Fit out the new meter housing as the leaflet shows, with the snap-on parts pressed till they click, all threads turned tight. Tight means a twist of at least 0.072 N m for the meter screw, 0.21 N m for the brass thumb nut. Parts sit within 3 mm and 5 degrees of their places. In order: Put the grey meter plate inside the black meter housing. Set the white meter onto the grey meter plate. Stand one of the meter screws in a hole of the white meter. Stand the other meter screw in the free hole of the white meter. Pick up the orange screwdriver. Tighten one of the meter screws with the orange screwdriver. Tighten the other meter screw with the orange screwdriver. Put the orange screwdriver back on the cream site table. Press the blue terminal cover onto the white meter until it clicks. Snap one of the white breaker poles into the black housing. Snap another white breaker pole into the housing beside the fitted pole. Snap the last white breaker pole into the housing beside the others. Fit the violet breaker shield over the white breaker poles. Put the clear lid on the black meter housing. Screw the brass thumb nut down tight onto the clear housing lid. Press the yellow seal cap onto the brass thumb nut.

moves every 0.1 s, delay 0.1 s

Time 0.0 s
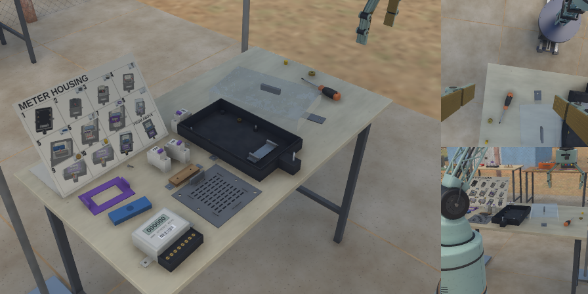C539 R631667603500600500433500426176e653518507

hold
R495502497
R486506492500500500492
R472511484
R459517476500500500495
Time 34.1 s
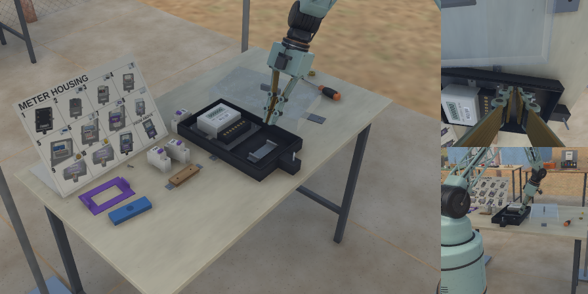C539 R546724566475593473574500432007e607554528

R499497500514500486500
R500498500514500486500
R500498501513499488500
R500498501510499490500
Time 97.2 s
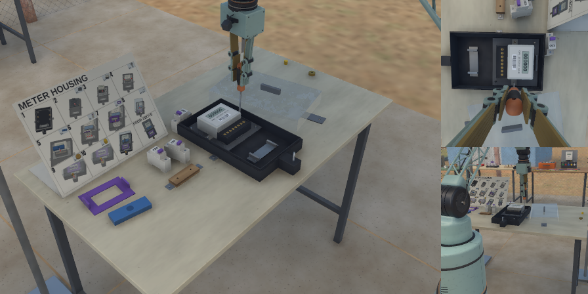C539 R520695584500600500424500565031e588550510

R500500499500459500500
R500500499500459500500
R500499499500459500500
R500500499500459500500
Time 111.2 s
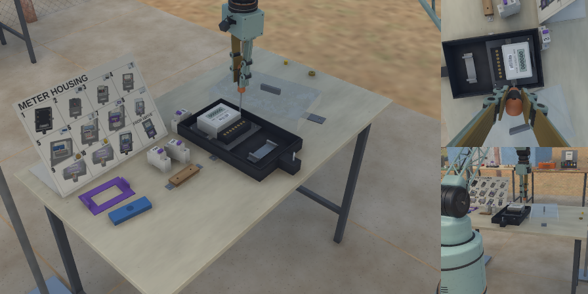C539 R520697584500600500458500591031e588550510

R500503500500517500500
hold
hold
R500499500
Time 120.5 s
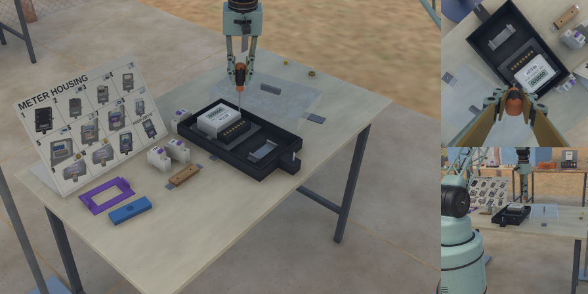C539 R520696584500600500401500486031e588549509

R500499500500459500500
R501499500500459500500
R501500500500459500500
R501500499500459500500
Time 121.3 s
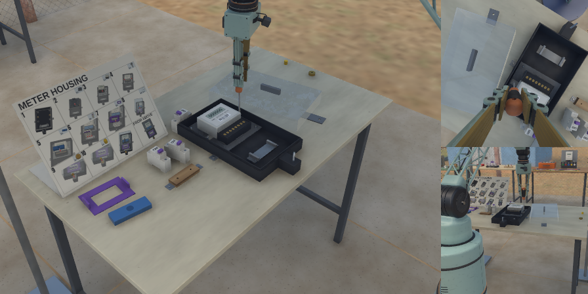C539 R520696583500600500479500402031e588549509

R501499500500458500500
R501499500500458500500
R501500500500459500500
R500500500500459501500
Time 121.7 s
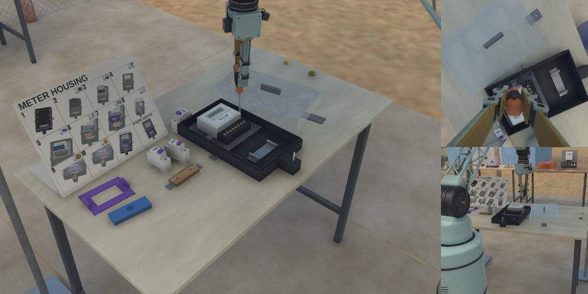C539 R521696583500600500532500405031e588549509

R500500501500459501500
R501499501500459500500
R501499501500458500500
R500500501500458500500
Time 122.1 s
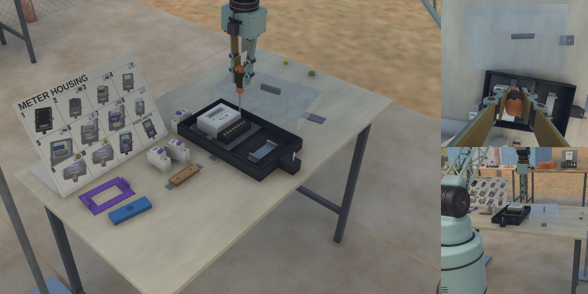C539 R521696583500600500580500440031e589549509

R500500501500459500500
R500500501500459500500
R500499500501459500500
R500500500500460501500
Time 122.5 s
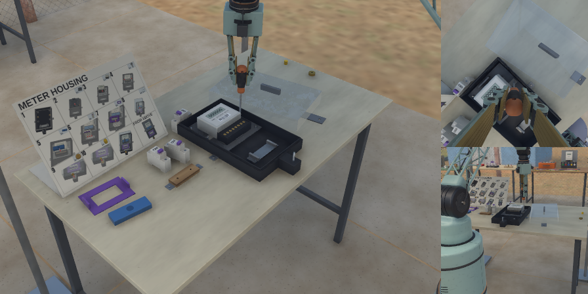C539 R521696584500600500600500498031e589549510

R500500500500465500500
R500500501500472500500
R499503500500484500500
R500506500500496500500
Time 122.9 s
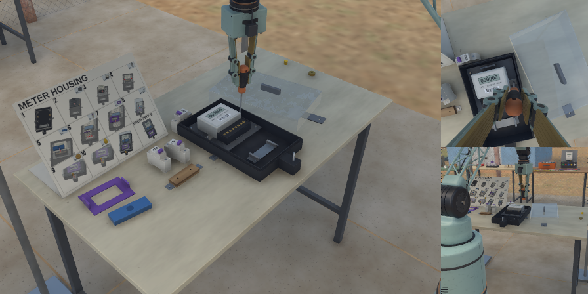C539 R521696584500600500587500550031e588549510

R500506500500510500500
R501504500500522500500
R500504500500532500500
R500504499500538500500
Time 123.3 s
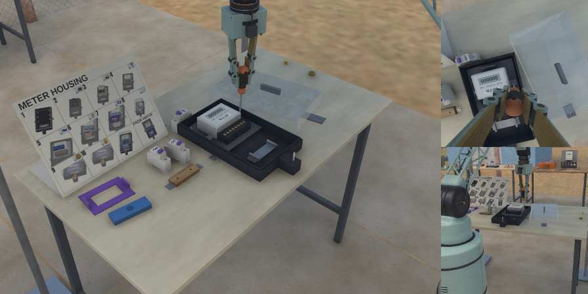C539 R521697584499600500595501533031e589550510

R500503499500542500500
R500503499500543500500
R500503499499542500500
R500503499500542500500
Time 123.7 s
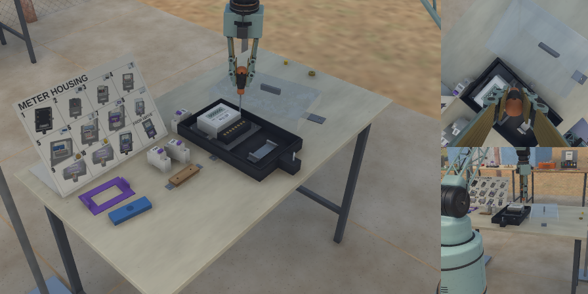C539 R521697584500600500596500474030e588549510

R500503499500542500500
R500503499500542500500
R500503500499542500500
R500503499499543500500
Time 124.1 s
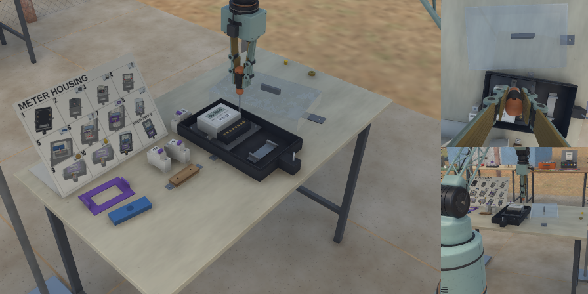C539 R521697583500600500564500423030e588549509

R500503499499543500500
R499503499500542500500
R499503499500542500500
R499503500499542500500
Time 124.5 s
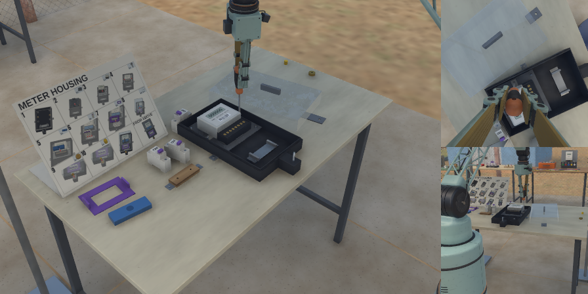C539 R521697583500600501516501401030e588549509

R500503500499542501500
R500503500499542501500
R500503500500543500500
R499503500499543500500
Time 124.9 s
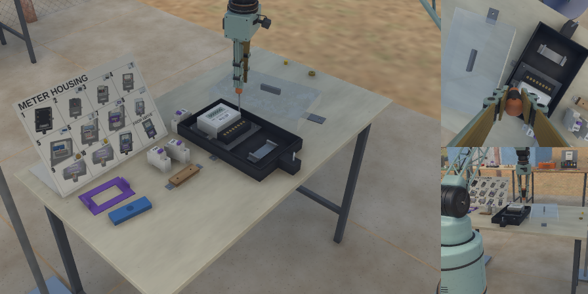C539 R521697583500600500456500410030e588549509

R499503500499542500500
R500503500500542501500
R500503500500542501500
R500503501500543501500
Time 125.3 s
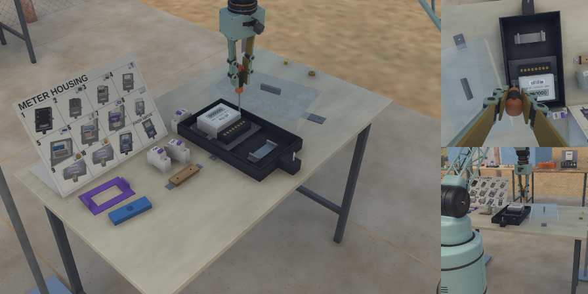C539 R520697584500600500413501451030e588550509

R500503501499542501500
R500503501499542501500
R500503500500542501500
R500503500500543500500
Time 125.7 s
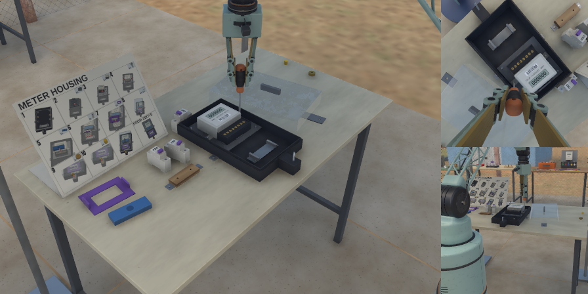C539 R520697584500600500401500511030e588550510

R500503500500542500500
R500503501500542501500
R501503501500542501500
R501503501500542501500
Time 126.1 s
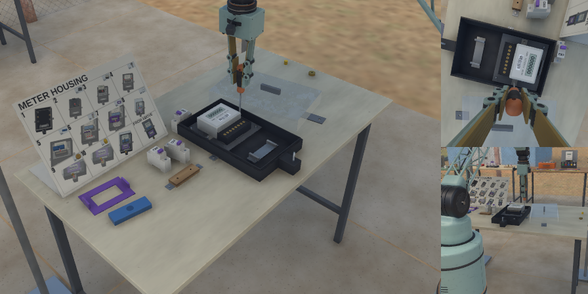C539 R520697584501600500430500571030e588551510

R501503500500536501500
R501503500500528501500
R500503500500517500500
hold
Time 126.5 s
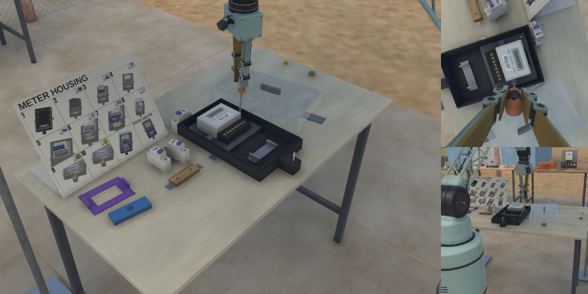C539 R521697584500600500470500595030e588550510

hold
hold
R500499500
R500496500500499501500
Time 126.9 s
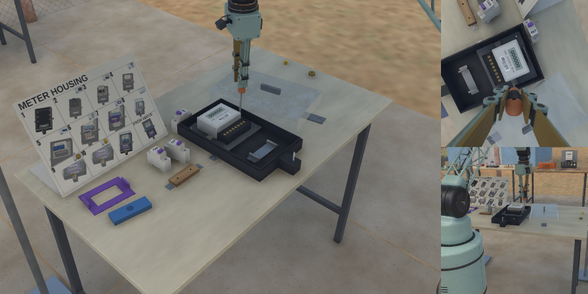C539 R520697584500600500472500596030e588550510

R500496499501490500500
R501497499501478500500
R500500500500468500500
R500499500499462500500
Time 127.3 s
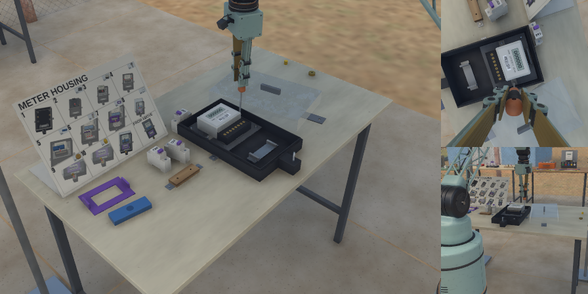C539 R520696584500600501452500588030e588549510

R499500500499460500500
R499500499500459500500
R500500499501459500500
R500500499500459500500
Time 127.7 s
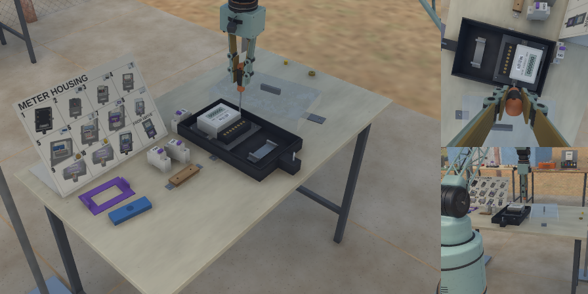C539 R520696584500600500411500546030e588550510

R500499500500459500500
R499500500500459500500
R500500499500459500500
R500500499500458500500
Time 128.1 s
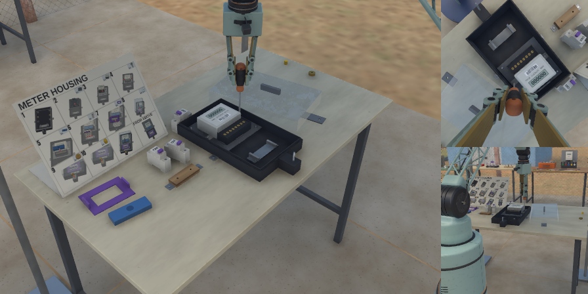C539 R520696584500600500401500487030e588550509

R500500499500458500500
R500499500500459500500
R501499500500459500500
R501500500500459500500
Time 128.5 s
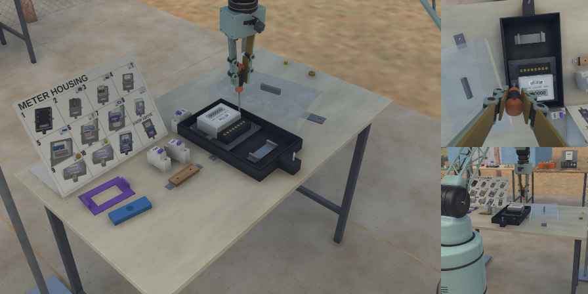C539 R520696583500600500422500438030e588549509

R501500499500458500500
R500500500500459500500
R500499500500459500500
R500500500500459500500
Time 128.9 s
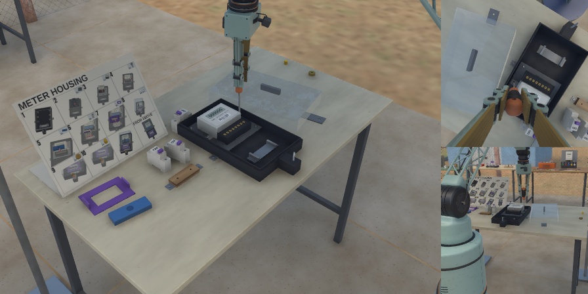C539 R520696583500600500479500402030e588549509

R501500500500458500500
R501500500500458500500
R501499500500459500500
R501499500500459500500
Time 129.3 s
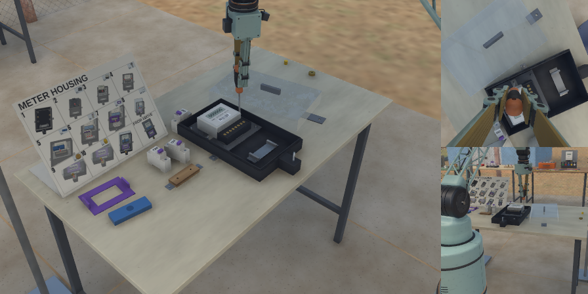C539 R521696583500600500539500408030e588549509

R500500500500459500500
R500500501500458501500
R500500501500458501500
R501499501500459500500
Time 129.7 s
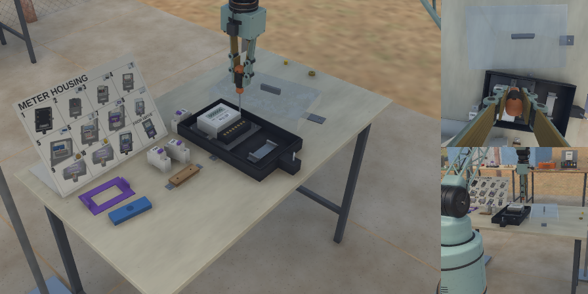C539 R521696584500600500585500447030e589549510

R500500500500459500500
R500500500500459500500
R500500501500458500500
R500499501500459500500
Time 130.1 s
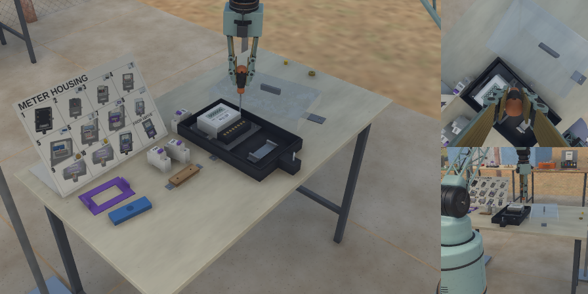C539 R521696584500600500600500505030e589549510

R500500501500465500500
R500501500500473500500
R500504500500484500500
R500506500500496500500
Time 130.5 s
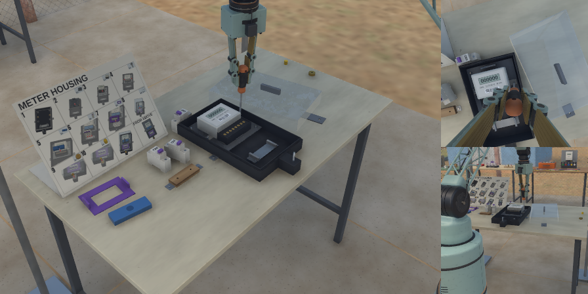C539 R521696584500600500587500550030e588550510

R500505500500511500500
R501504499500523500500
R500504499500533500500
R500503499500539500500
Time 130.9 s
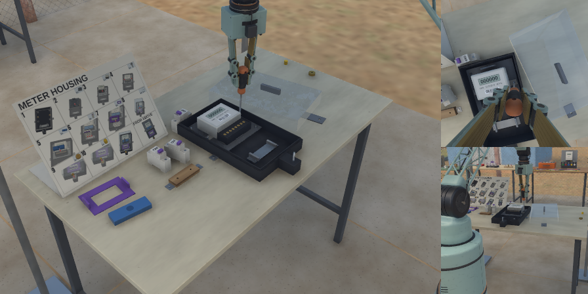C539 R521697584499600500595501532030e588549510

R500503499500542499500
R500503499500543500500
R500503499500543500500
R500503500499543500500
